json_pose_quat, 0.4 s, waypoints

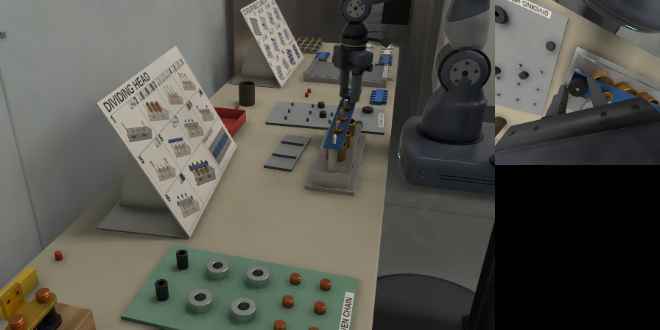R 320 7 131, 0 0 -100, -64 77 1, 38. Base. Camera 229 1251 551, 25 -85 -46, -96 -28 -1
{"arm": {"position": [0.320, 0.007, 0.131], "rotation": [0.000, 0.341, -0.940, -0.003], "gripper": 0.038}, "base": [0.000, 0.000, 0.000]}

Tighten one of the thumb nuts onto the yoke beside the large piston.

{"arm": {"position": [0.319, 0.007, 0.131], "rotation": [-0.002, 0.712, -0.702, 0.000]}}
